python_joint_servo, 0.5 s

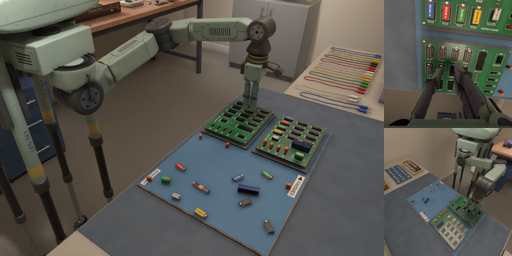R joints -79 105 81 84 75 100 -5, 682 317 81, 0 0 -100, -5 -100 0, 27. Torso joints 592. Base. Camera 877 -584 585, -35 75 -56, 90 43 1
arm.servo_j([-1.377, 1.837, 1.422, 1.474, 1.314, 1.739, -0.087])
arm.gripper.move(0.027)
torso.move(0.592)
base.move(0.000, 0.000, 0.000)

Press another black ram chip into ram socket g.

arm.servo_j([-1.160, 1.933, 1.484, 1.525, 1.211, 1.669, -1.036])
